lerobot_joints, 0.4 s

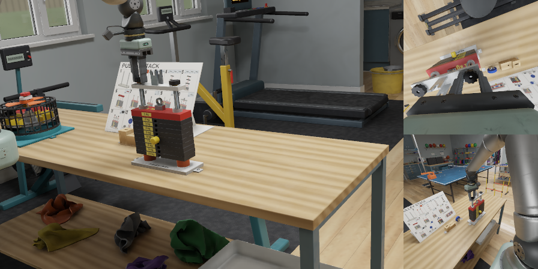R joints 39 25 15 102 -8 54 -10, 486 -236 1059, 0 0 -100, 20 98 0, 33. Torso joints 583. Base. Camera -536 -1310 1294, 74 61 -28, 61 -78 -9
{"j1.pos": 39.3, "j2.pos": 25.0, "j3.pos": 14.6, "j4.pos": 101.7, "j5.pos": -7.6, "j6.pos": 54.1, "j7.pos": -9.8, "grip.pos": 30, "t1.pos": 583.0, "forward.pos": 0.0, "left.pos": 0.0, "turn_left.pos": 0.0}

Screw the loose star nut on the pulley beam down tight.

{"j1.pos": 31.6, "j2.pos": 24.5, "j3.pos": 4.8, "j4.pos": 101.6, "j5.pos": -2.6, "j6.pos": 54.0, "j7.pos": 37.4, "grip.pos": 0, "t1.pos": 583.0, "forward.pos": 0.0, "left.pos": -0.2, "turn_left.pos": 0.0}
